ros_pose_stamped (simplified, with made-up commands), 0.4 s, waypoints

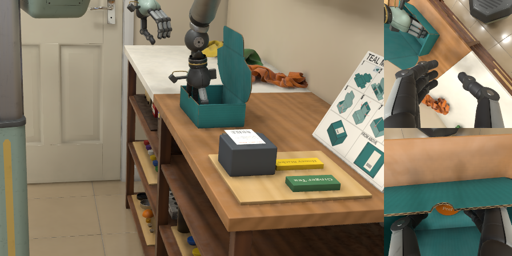R 507 -57 903, 11 0 -99, 18 98 2, 64, tips 0 -42 145, 23 39 147, 0 40 147, -23 40 146. L 476 252 1087, 23 -45 -86, -39 77 -50, 40, tips 0 30 145, 23 -28 146, 0 -28 147, -23 -28 146. Base. Camera -364 -1796 1489, 41 85 -32, 91 -42 5
right_pose: {position: {x: 0.5075, y: -0.0572, z: 0.9027}, orientation: {x: 0.089, y: 0.994, z: 0.006, w: 0.057}}
right_gripper: {position: 0.0642}
right_thumb: {thumb_x: 0.0000, thumb_y: -0.0423, thumb_z: 0.1451}
right_index: {index_x: 0.0230, index_y: 0.0394, index_z: 0.1465}
right_middle: {middle_x: 0.0000, middle_y: 0.0396, middle_z: 0.1465}
right_ring: {ring_x: -0.0230, ring_y: 0.0400, ring_z: 0.1465}
left_pose: {position: {x: 0.4759, y: 0.2519, z: 1.0866}, orientation: {x: -0.223, y: 0.939, z: -0.254, w: 0.062}}
left_gripper: {position: 0.0398}
left_thumb: {thumb_x: 0.0000, thumb_y: 0.0296, thumb_z: 0.1447}
left_index: {index_x: 0.0230, index_y: -0.0279, index_z: 0.1464}
left_middle: {middle_x: 0.0000, middle_y: -0.0279, middle_z: 0.1466}
left_ring: {ring_x: -0.0230, ring_y: -0.0278, ring_z: 0.1464}
base: {forward: 0.0000, left: 0.0000, turn_left: 0.000}

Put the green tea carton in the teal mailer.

right_pose: {position: {x: 0.5119, y: -0.0770, z: 1.0006}, orientation: {x: 0.089, y: 0.994, z: 0.003, w: 0.057}}
right_gripper: {position: 0.0660}
right_thumb: {thumb_x: 0.0000, thumb_y: -0.0426, thumb_z: 0.1452}
right_index: {index_x: 0.0230, index_y: 0.0411, index_z: 0.1466}
right_middle: {middle_x: 0.0000, middle_y: 0.0417, middle_z: 0.1465}
right_ring: {ring_x: -0.0230, ring_y: 0.0410, ring_z: 0.1464}
left_pose: {position: {x: 0.4760, y: 0.2516, z: 1.0866}, orientation: {x: -0.223, y: 0.939, z: -0.254, w: 0.062}}
left_gripper: {position: 0.0399}
left_thumb: {thumb_x: 0.0000, thumb_y: 0.0297, thumb_z: 0.1451}
left_index: {index_x: 0.0230, index_y: -0.0277, index_z: 0.1464}
left_middle: {middle_x: 0.0000, middle_y: -0.0284, middle_z: 0.1466}
left_ring: {ring_x: -0.0230, ring_y: -0.0282, ring_z: 0.1472}
